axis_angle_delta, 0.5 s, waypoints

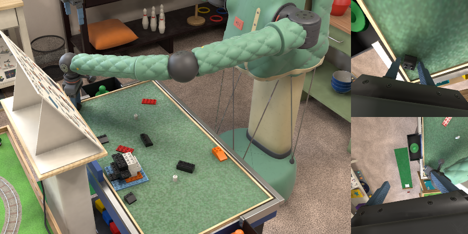R 774 -411 370, 0 0 -100, 0 100 0, 110. L 879 -279 33, 0 0 -100, 68 73 0, 45. Base. Camera 1488 1254 1198, -48 -63 -61, -80 60 1

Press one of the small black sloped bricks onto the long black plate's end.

right position: 0.0 0.0 0.0
left position: 0.0 0.0 0.0; rotation: 0.61 0.79 -0.04 0.1; gripper: 0.0
base: 0.0 0.0 0.0
